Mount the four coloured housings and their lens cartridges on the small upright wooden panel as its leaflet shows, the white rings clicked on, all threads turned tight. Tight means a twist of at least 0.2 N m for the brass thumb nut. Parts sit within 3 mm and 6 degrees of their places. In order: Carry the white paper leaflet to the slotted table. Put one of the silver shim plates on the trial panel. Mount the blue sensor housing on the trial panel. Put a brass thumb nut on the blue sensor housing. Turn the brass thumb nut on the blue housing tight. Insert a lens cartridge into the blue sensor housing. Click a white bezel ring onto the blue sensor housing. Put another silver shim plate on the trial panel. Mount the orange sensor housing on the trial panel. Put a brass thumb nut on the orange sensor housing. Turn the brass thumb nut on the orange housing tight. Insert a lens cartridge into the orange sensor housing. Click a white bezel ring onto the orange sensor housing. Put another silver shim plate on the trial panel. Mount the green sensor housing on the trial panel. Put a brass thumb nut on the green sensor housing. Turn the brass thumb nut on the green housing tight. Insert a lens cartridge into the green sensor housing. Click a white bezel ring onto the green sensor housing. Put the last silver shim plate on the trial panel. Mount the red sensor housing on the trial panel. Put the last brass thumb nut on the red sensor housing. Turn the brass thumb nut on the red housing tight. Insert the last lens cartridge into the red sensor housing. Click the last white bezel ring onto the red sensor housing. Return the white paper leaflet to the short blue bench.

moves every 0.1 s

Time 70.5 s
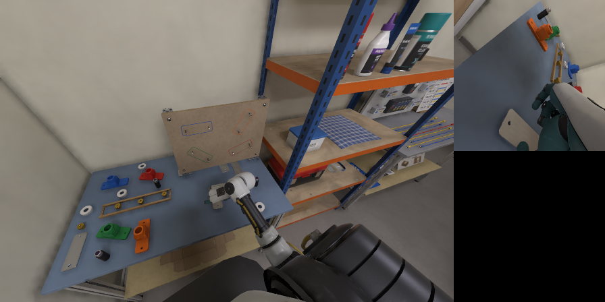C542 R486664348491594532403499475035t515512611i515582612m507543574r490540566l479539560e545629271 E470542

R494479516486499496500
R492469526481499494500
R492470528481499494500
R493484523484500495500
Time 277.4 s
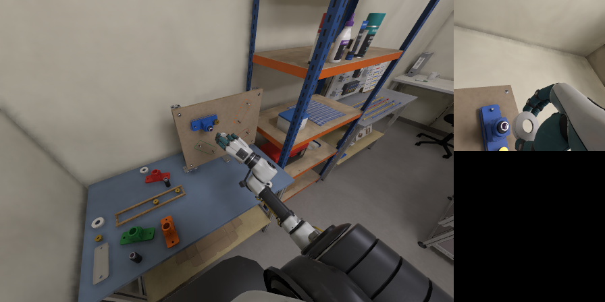C542 R493594381450501587438429465039t514518624i524572625m507574625r490543556l478542551e566621279 E470542

R487497507500499500500
R476496514501498500500
R478496513
Rt503528492i498486496m499486495
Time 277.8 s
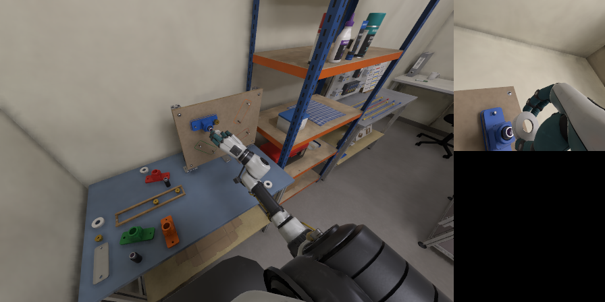C542 R487593385449500586439430464039t514518624i524572625m507574625r490543556l478542551e558623283 E470542

R498499500t503527493i498487497m499487496
Rt503525494i498488498m500488497
hold
Ri498488497
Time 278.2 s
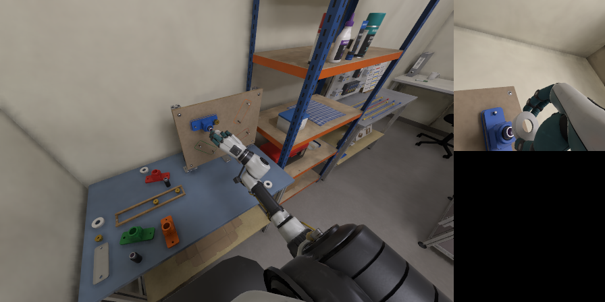C542 R487593385449500586439430464040t515519624i524573626m507574625r490543556l478542551e558623284 E470542

hold
hold
hold
R493499510
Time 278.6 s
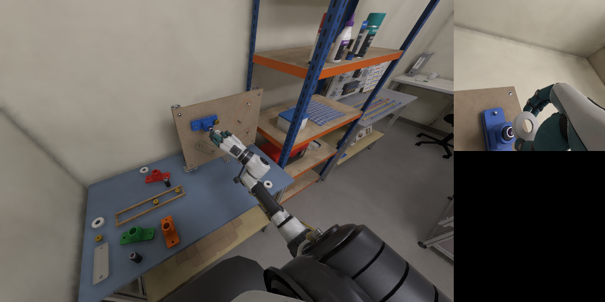C542 R487593385449500586439430464040t515518624i523573625m507574625r490543556l478542551e558623284 E470542

R487499521
R482498529
R482499527
R488499517
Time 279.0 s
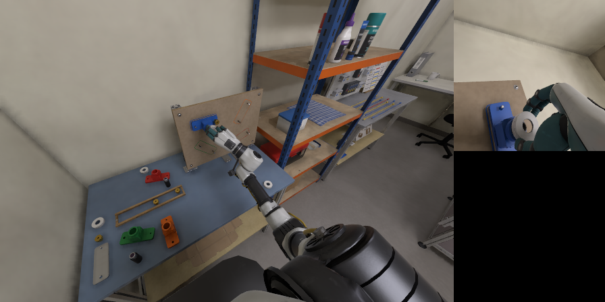C542 R481594396449500586439429464040t515518624i523573625m507574625r490543556l478542551e548622291 E470542

R495499506m499488496
hold
R500497498
hold
